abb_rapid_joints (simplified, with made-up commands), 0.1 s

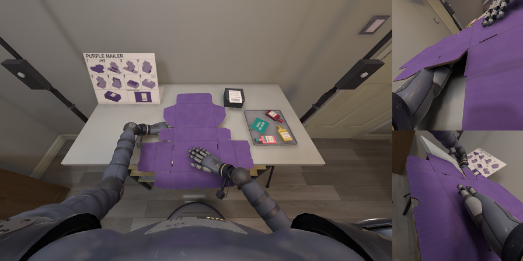R joints -14 22 -28 115 39 -38 -30, 359 -31 257, 19 30 -93, 60 72 36, 31, tips 56 104 75, 27 143 97, 5 155 100, -17 147 95, -40 124 84. L joints 22 14 -2 62 76 -75 -88, 558 158 248, 14 -40 -91, -29 86 -42, 29, tips 56 -104 74, 26 -143 97, 4 -154 102, -18 -144 97, -39 -120 88. Torso joints 743. Base. Head 0 54. Camera 122 0 919, 58 0 -81, 0 -100 0
T_ROB_R: MoveAbsJ [-14.4,22.3,-27.9,114.6,39.2,-37.6,-29.5], v10, fine, tool0;
T_ROB_R: g_MoveTo 30.5;
T_ROB_R: Set_thumb [55.7,103.7,74.6];
T_ROB_R: Set_index [27.0,143.2,96.9];
T_ROB_R: Set_middle [5.2,155.3,100.1];
T_ROB_R: Set_ring [-17.4,147.2,94.5];
T_ROB_R: Set_little [-40.1,123.8,84.4];
T_ROB_L: MoveAbsJ [22.3,13.7,-2.3,62.1,76.0,-74.6,-87.9], v10, fine, tool0;
T_ROB_L: g_MoveTo 29.3;
T_ROB_L: Set_thumb [55.7,-104.0,74.3];
T_ROB_L: Set_index [26.5,-143.0,96.7];
T_ROB_L: Set_middle [4.0,-153.6,102.2];
T_ROB_L: Set_ring [-17.8,-144.5,97.0];
T_ROB_L: Set_little [-39.4,-120.4,88.5];
Set_torso [742.9];
Set_base [0.0,0.0,0.0];
Set_head [0.0,54.5];

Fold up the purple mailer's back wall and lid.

T_ROB_R: MoveAbsJ [-13.6,22.3,-29.0,110.9,40.4,-35.7,-30.8], v150, fine, tool0;
T_ROB_R: g_MoveTo 29.4;
T_ROB_R: Set_thumb [55.5,103.4,75.1];
T_ROB_R: Set_index [26.9,142.9,97.2];
T_ROB_R: Set_middle [3.8,154.2,101.8];
T_ROB_R: Set_ring [-17.6,145.1,98.1];
T_ROB_R: Set_little [-39.1,120.8,87.4];
T_ROB_L: MoveAbsJ [22.4,13.6,-2.3,62.1,76.0,-74.7,-87.9], v20, fine, tool0;
T_ROB_L: g_MoveTo 29.5;
T_ROB_L: Set_thumb [55.1,-103.8,74.3];
T_ROB_L: Set_index [26.9,-143.2,96.3];
T_ROB_L: Set_middle [4.1,-153.6,102.2];
T_ROB_L: Set_ring [-17.0,-144.8,97.7];
T_ROB_L: Set_little [-40.0,-123.0,85.0];
Set_head [-0.1,54.4];
